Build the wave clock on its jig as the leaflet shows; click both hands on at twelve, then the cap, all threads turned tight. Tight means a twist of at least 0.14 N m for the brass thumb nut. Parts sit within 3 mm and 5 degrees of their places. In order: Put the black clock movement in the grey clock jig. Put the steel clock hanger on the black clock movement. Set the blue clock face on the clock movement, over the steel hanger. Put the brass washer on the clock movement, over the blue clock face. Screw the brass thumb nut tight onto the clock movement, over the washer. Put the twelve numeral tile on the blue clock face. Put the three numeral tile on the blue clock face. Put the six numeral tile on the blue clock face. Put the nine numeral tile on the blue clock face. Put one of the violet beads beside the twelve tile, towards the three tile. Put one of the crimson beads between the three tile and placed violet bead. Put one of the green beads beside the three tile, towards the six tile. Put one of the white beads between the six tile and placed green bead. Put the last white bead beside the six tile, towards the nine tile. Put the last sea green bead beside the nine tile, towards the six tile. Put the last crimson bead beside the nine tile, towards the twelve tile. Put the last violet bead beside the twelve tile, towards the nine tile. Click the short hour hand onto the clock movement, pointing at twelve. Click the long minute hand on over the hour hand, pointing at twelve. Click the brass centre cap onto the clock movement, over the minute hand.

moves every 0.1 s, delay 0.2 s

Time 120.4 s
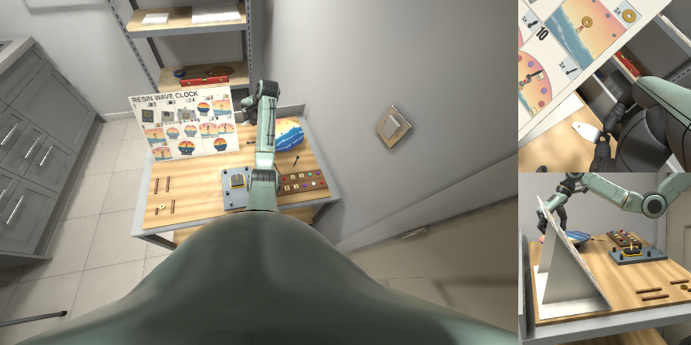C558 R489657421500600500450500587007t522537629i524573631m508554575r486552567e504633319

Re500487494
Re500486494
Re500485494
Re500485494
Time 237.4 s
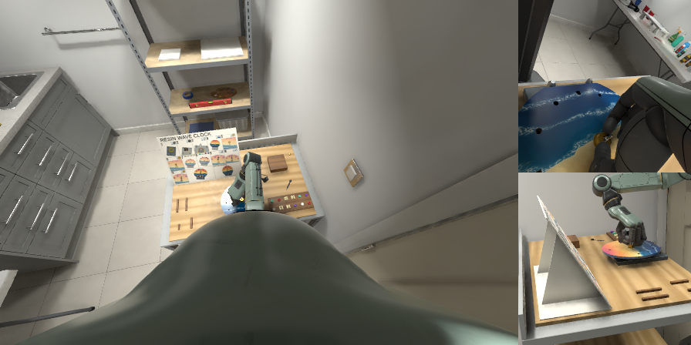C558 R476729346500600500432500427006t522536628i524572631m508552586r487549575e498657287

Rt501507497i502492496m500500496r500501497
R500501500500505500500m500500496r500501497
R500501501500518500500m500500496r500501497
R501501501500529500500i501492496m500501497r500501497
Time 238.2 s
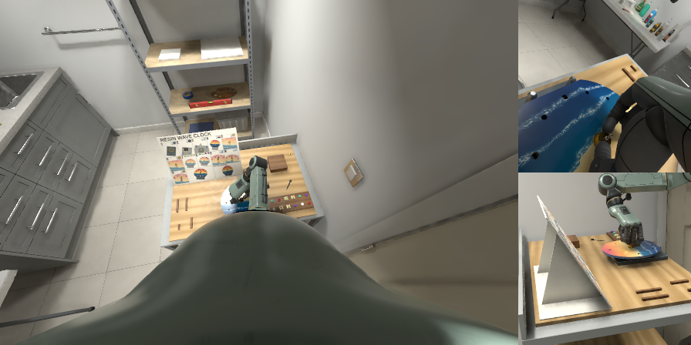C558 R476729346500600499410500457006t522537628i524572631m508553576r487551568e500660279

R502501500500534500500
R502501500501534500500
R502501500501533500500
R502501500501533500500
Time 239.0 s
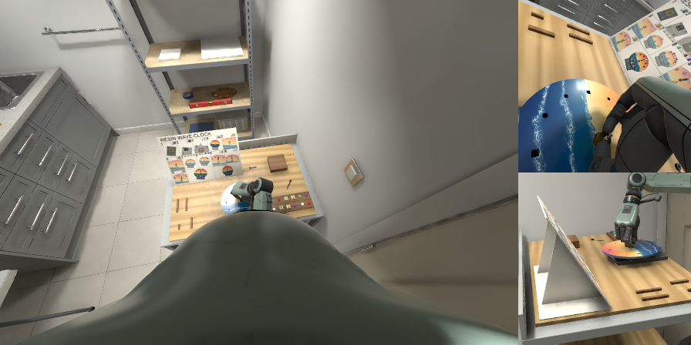C558 R477729346501600499416501554006t523537628i524572631m508553576r487551568e501666249

R502500499501527501500
R502500499501525500500
R501500499500525500500
R501500499500524500500
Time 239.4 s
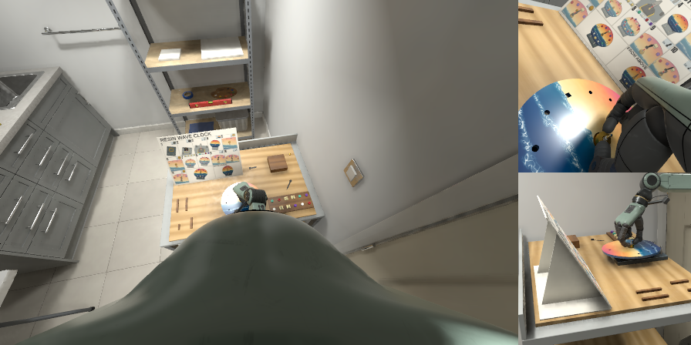C558 R477729346500600500448500586006t523537628i524572631m508553576r487551568e501666237

R501501499501523500500
R501501499501523500500t499506498m500501499r500501500
R501500498500523500500
R501500499500522500500
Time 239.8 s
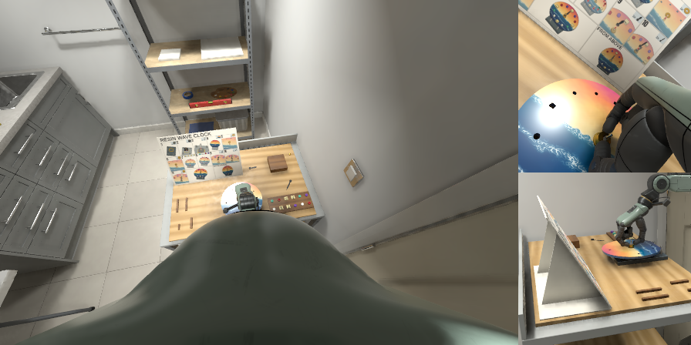C558 R477729346500600500483500598006t523537628i524572631m508553576r487551568e502666232

R501501499500523500500
R501500499500525500500
R501500498500525499500
R501501498500527499500
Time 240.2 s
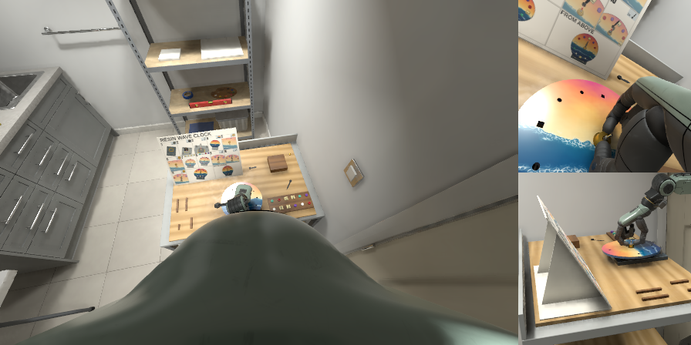C558 R478729346500600500513500599006t523537628i524572631m508554575r487552568e504666233

R501501498500530500500
R501501498500532500500
R500501498499533500500
R500501498499533500500
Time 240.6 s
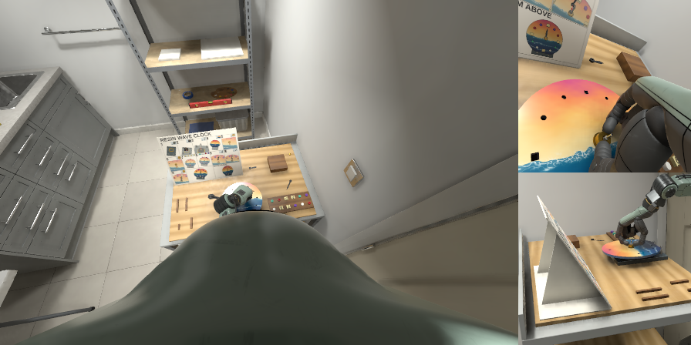C558 R478729345500600500557499582006t523537628i524572631m508554575r487552568e502666240

R500501498500531500500
R500501498500519500500
R500500499499506500500
hold
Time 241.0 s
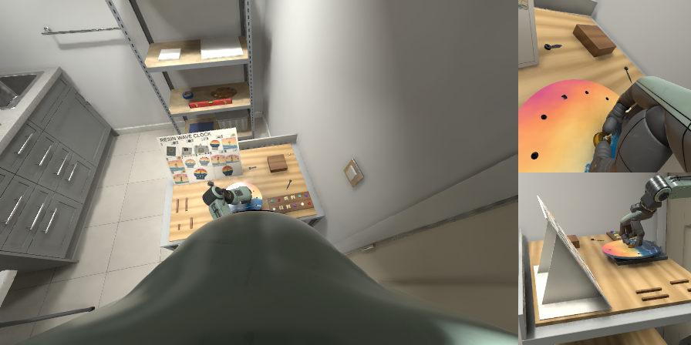C558 R478729345501600501590499544006t523537628i524572631m508554575r487552568e495666252

hold
Rt500503499i501495497
Rt500501500i500499500
Rt500499500i500501500
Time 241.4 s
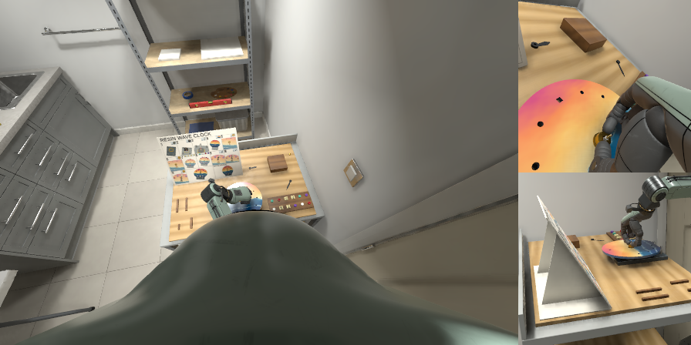C558 R478729345501600500592499539006t523537628i524572631m508554575r487552568e494666255

hold
Rt500498500i500502500
Rt500498500i500502500
Rt500495500i499505500
R500500500t500495500i499507499m500499506r500498505
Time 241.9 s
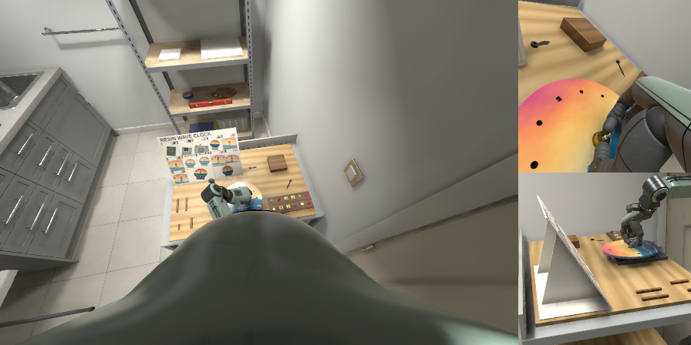C558 R478729345501600500592500539009t523536628i524574631m508554575r487552568e494666255

Rt500497500m500498509r500499506
Rt500500501m500498509r500499506
Rm500500507r500499507
Rt500501500m500501505
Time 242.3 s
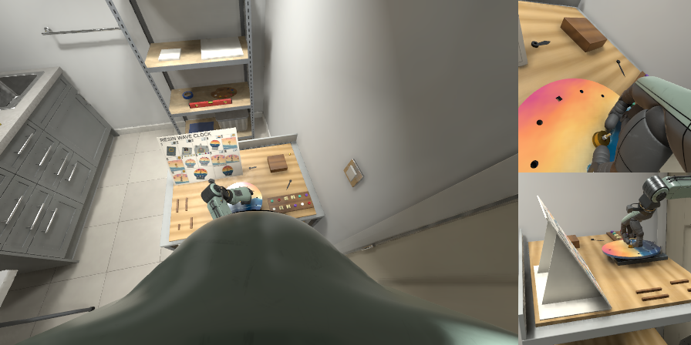C558 R478729345501600500592500539016t523531628i523580630m508552582r487550572e494666254

R500500501500492500500m500501504r500499505
R500500501500475500500
R501500501500464500500
R501500500501463501500
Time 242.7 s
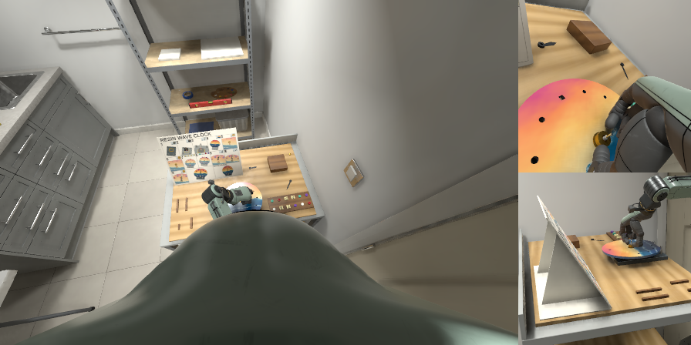C558 R478729345501600499587500549015t523532629i523581630m508553589r487549579e495666253

R501499500501465501500
R500499501501468500500
R499500502501471500500
R500500501501473500500
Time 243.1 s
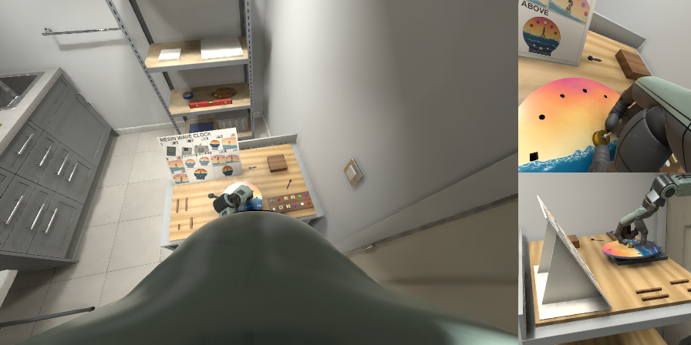C558 R478729345501600499549500587015t523532629i523581630m508553589r487549580e502666240

R500500501500475501500
R500500500500477501500
R500499501500478500500
R500500501500478500500
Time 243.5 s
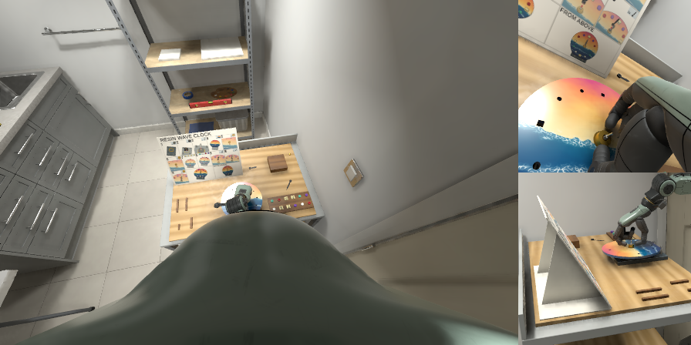C558 R478729346501600499510501600015t523532629i523581630m508553589r487549580e503666234

R500500501500477501500
R500500501500477501500
R500499501501478500500
R500500500501477500500
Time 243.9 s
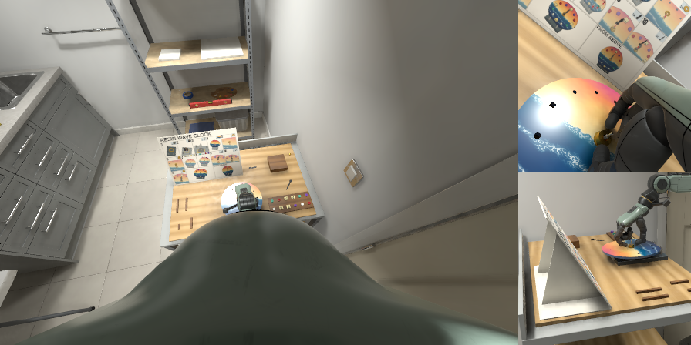C558 R478729346500600499475501597015t523532629i523581630m508553589r487549580e502666233

R499501500500475500500
R499500501499474500500
R499500501499473500500
R500500501500469500500
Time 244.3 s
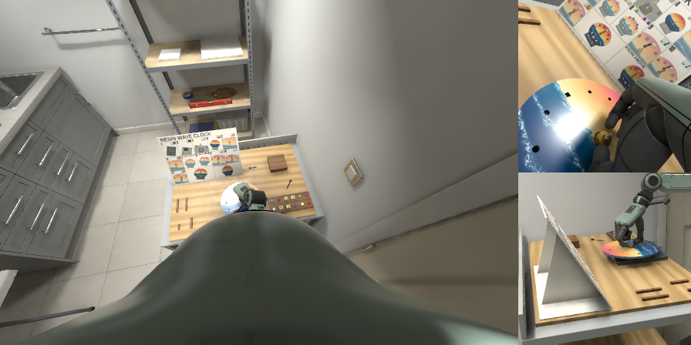C558 R477729346500600501442500581015t523532629i523581630m508553589r487549580e500666237

R500501500499466500500
R499500500499463499500
R499500500499460499500
R499500500499458500500
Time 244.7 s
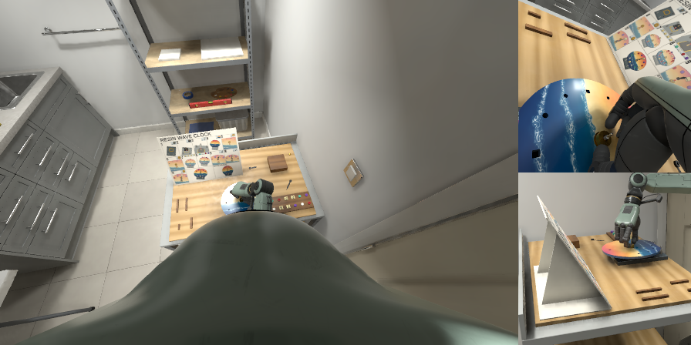C558 R477729346500600500410500544015t523532629i523581630m508553589r487549580e500666250

R499500500499458500500
R499500499499458499500
R499500499499458499500
R499500499498458499500
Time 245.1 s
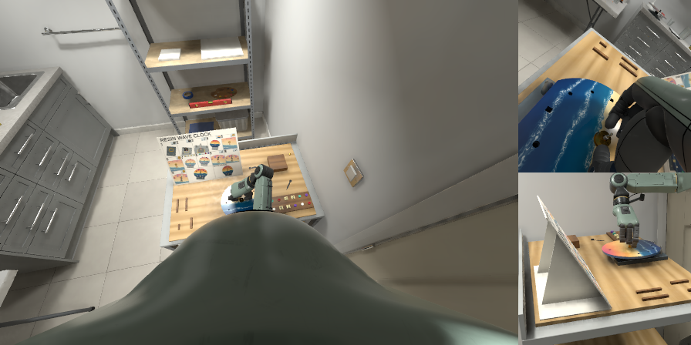C558 R476729346500600501402500481015t523532629i523581630m508553589r487549580e501663268

R499500499498460499500
R499500499499475499500
R500500499499491499500
hold
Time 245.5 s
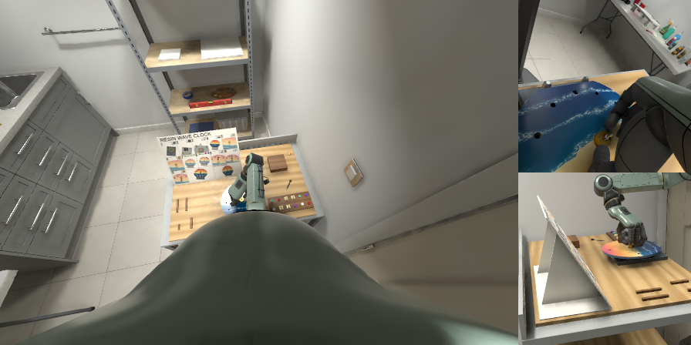C558 R476729346499600500430500429015t523532629i523581630m508553589r487549580e499657285

hold
hold
hold
hold
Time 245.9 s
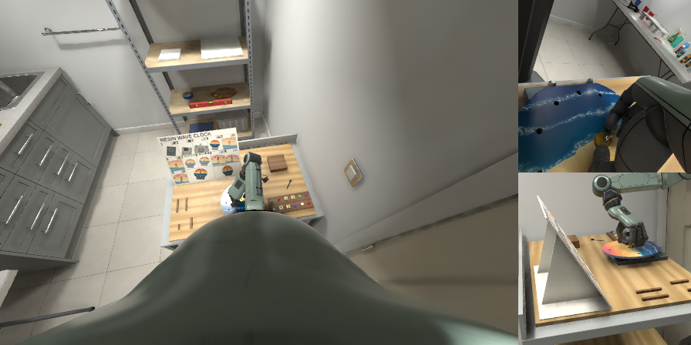C558 R476729346500600500432500427015t523532629i523581630m508553589r487549580e497656288

R500501500
hold
R500500500
hold
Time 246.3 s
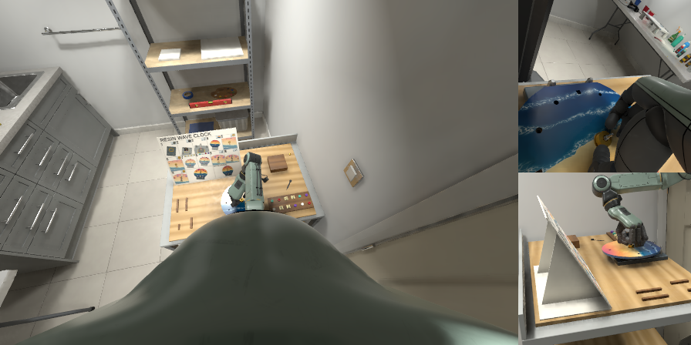C558 R476729346500600499432500427015t523532629i523581630m508553589r487549580e498656288

hold
Rt500503500i500497500
R500500501t499505500i500495500
hold
Rt500503500i501495500
Ri500495500
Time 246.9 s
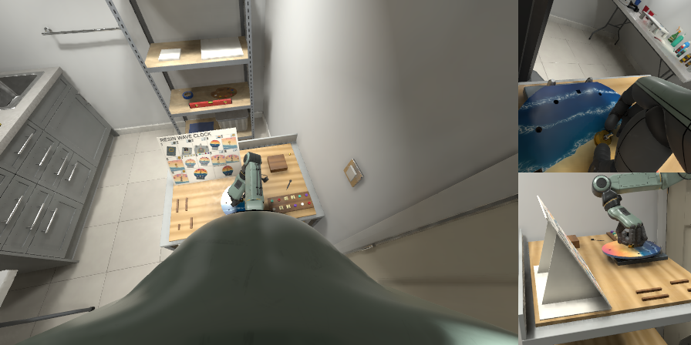C558 R476729346500600499432500427011t522535629i523578630m508553589r487549580e498656288

Rt500499500i500495500
Rt500497500i500499500
Rt500501499i500498499m500500499r500500499
R500500500t501504498i501496497m500500496r500500496
Rt501507498i501494497
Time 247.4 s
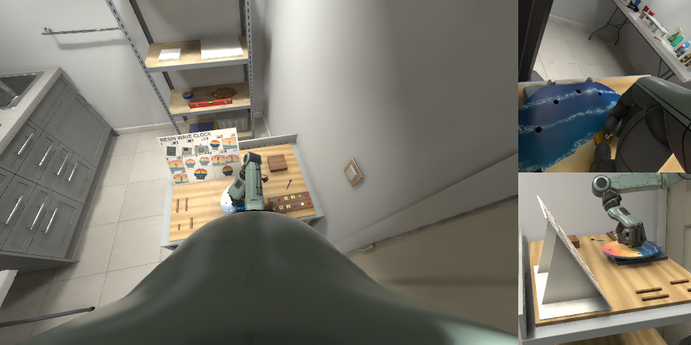C558 R476729346500600499432500427008t522535629i524573631m508553589r487549580e498656288

Rt501505498m500500496r500500496
Rt500505498i501494498m500500496r500500497
Rm500500496r500500497
Rt500506498m500500496r500500497
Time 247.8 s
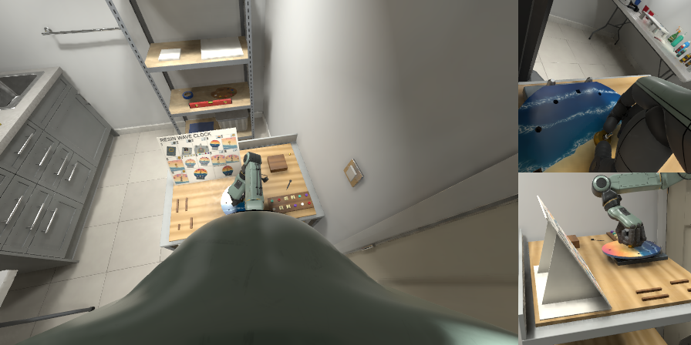C558 R476729346500600499432500427006t522538628i524572630m508553585r487549575e498656288

Rt500507498i501493498m500500496r500501497
Rt501507498r500501497
R500500500501506500500i501493497m500500497r500501497
R500501501501519500500
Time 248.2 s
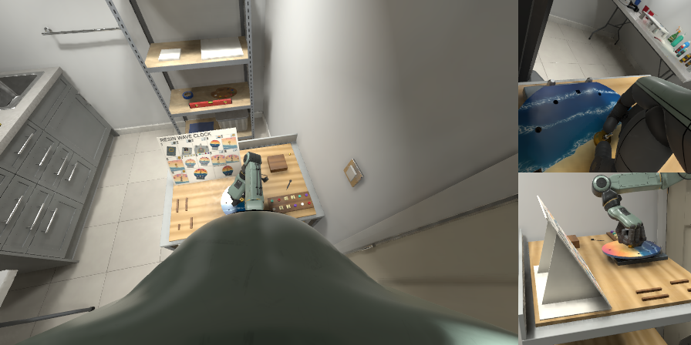C558 R476729346500600499432500427005t522538628i524572630m508553579r487549571e498656288

R501501501500530500500m500501498r500501498
R501501500500533500500
R501501500500533500500
R501501501500533500500
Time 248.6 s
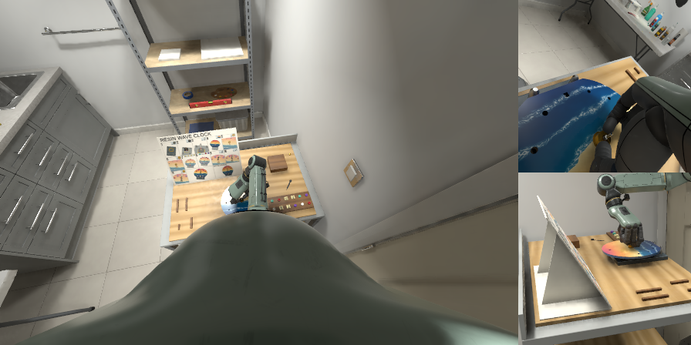C558 R476729346501600500412500452006t522538629i524572630m508554577r487551569e500659282

R501501501501533501500
R501501500501533501500
R502501500501533500500
R502500500501534500500
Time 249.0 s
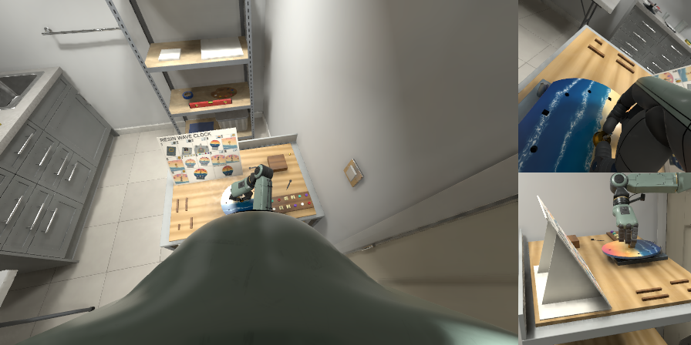C558 R476729347500600500400500501006t522538628i524572630m508554576r487551568e501663268

R501500499501534500500
R501500499500533500500
R501501499500532500500
R501500499501531500500
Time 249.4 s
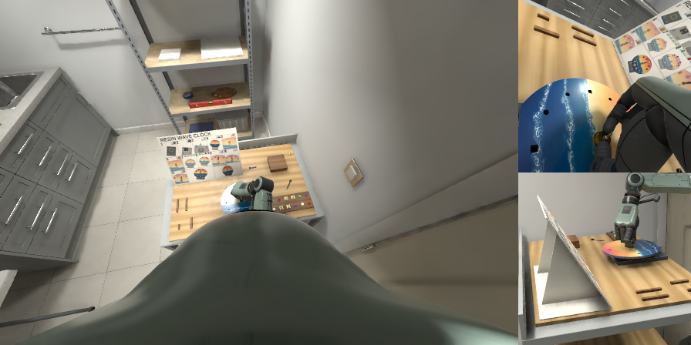C558 R477729347500600499413501550006t522538629i524572631m508554576r487551568e501666252

R501500499501530500500
R501500499501527500500
R501500499501525500500
R500500500501524500500
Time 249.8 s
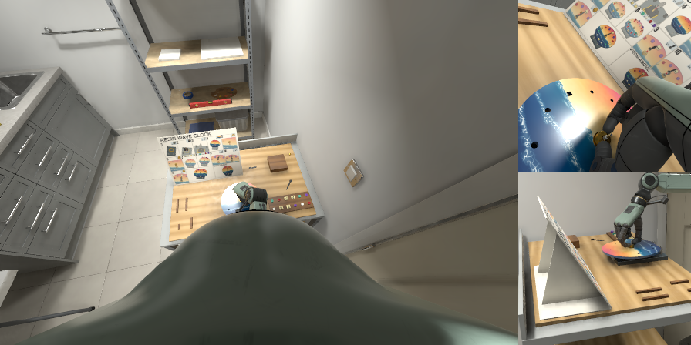C558 R477729346500600499445501584006t522538629i524572631m508554576r487551568e500666240

R500500500501523500500
R500500499501523500500
R500501499500523499500
R500501499500523500500
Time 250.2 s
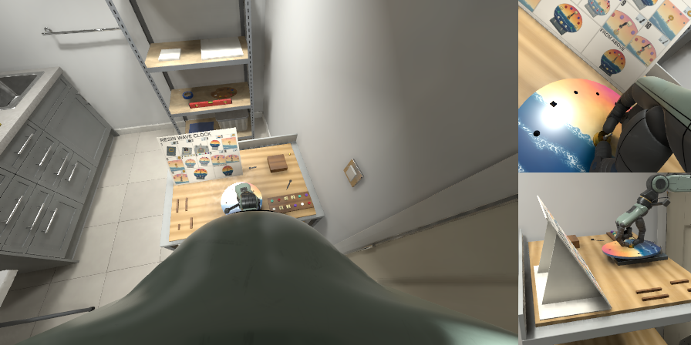C558 R477729346500600500479500598006t522538629i524572631m508554576r487551568e501666233

R500500499500522500500
R500500499500523500500
R500500500500525500500
R500500499500526500500
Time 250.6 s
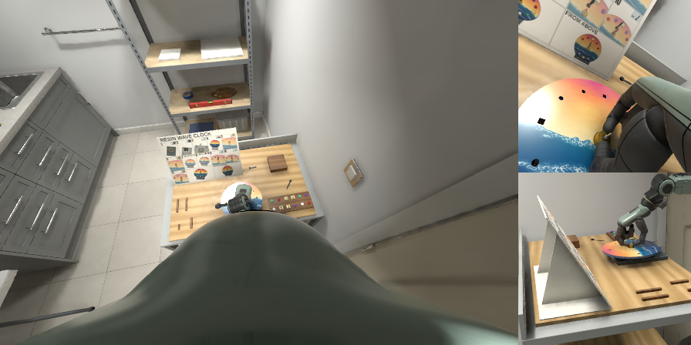C558 R478729346500600500514500599006t522538629i524572631m508554576r487551568e503666233

R500500499500528500500
R500501499500530500500
R499501499500532500500
R499501499500533500500
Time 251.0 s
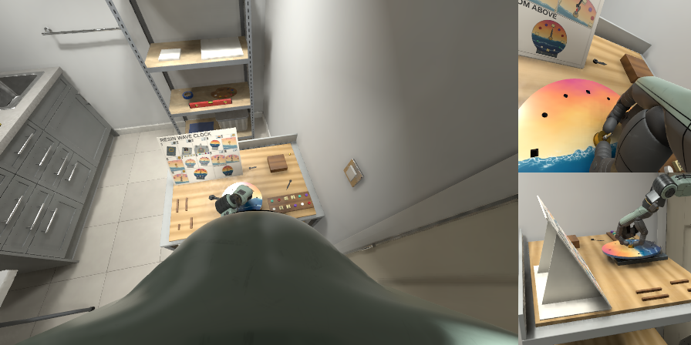C558 R478729346500600500553500585006t522538629i524572631m508554576r487551568e502666239

R500501500499532500500
R500501500499530500500
R500500500499519500500
R500500500
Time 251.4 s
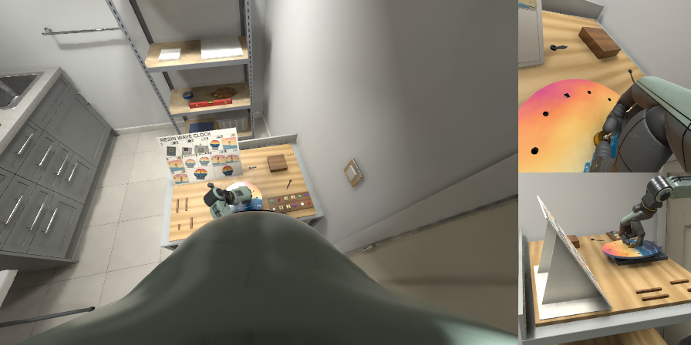C558 R478729345500600501587500549006t522537629i524571630m508554576r487551568e497666250

hold
hold
R500500500500500500500t501504498i501497498
Rt499500500i500499500
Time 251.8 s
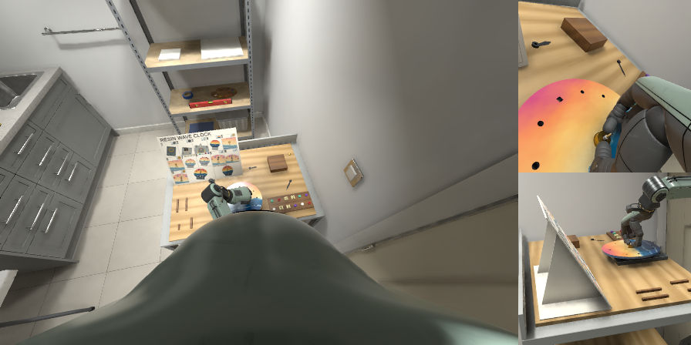C558 R477729345500600500592500539006t522538629i524571630m508554576r487551568e494666255

Rt500499500i500501500
hold
R500501500t500499500i500502500
Rt500498500
Rt500494501i499505500m500500501r500500501
Rt500493501i499507500m500499506r500498505
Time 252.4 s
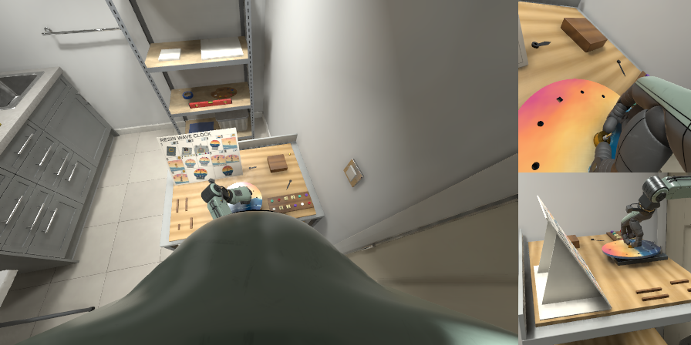C558 R477729345500600500592500539007t522536629i524573631m508554576r487551568e494666255

Rt500496500m500500507r500499506
Rt501500500m500500507r500499507
Rt501502499m500500507r500499506
Rm500499506r500499505
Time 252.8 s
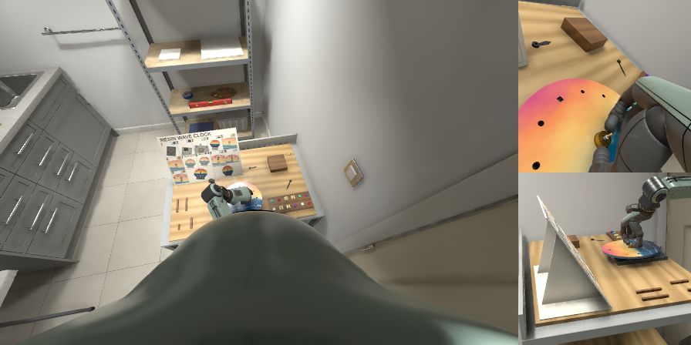C558 R477729345500600500592500539017t522530629i523579631m508553581r487549572e494666255

R500500500500490500500
R501500501500473500500r500500502
R501500501500464500500
R501499500500463500500
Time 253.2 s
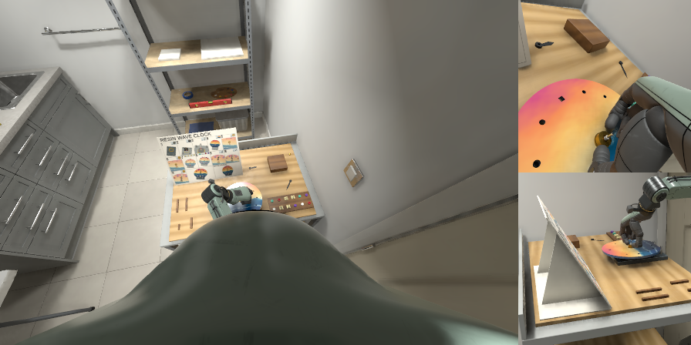C558 R477729345500600500589500545015t522532628i523580631m508553589r487548579e495666253

R500499500501465500500
R500500501501469500500
R500500501500471500500
R500500501500473501500
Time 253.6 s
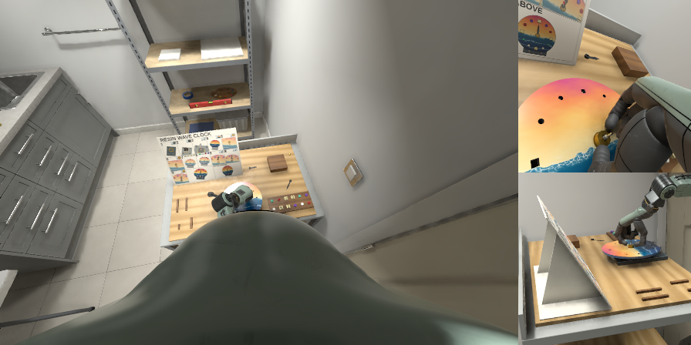C558 R477729346501600499553500585015t523532628i523580631m508552589r487549580e502666240

R500500501501475501500
R500499501501477501500
R500500500500478500500
R500500501500478500500
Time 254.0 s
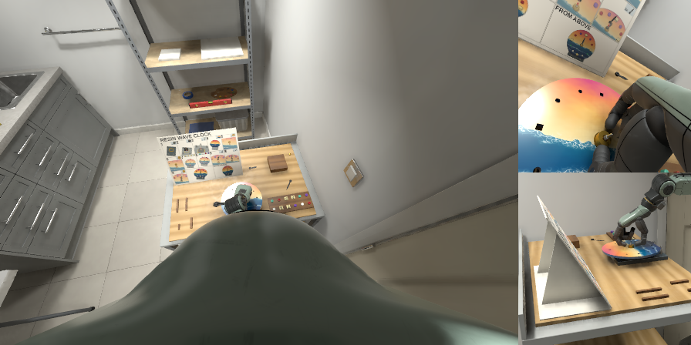C558 R477729346501600500513500599015t523532628i523580631m508552589r487549580e503666234

R500500501500477500500
R500500501500477500500
R500500500500478500500
R500500500500477500500
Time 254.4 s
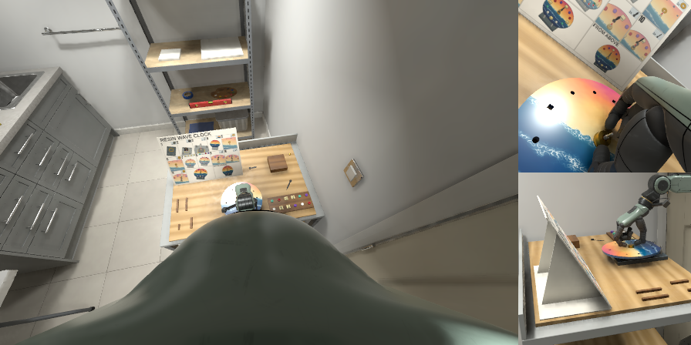C558 R477729346501600500479500598015t523532628i523580631m508552589r487549580e502666233

R499500500500475500500
R499500501500474500500
R500501501499472500500
R500500501499469500500
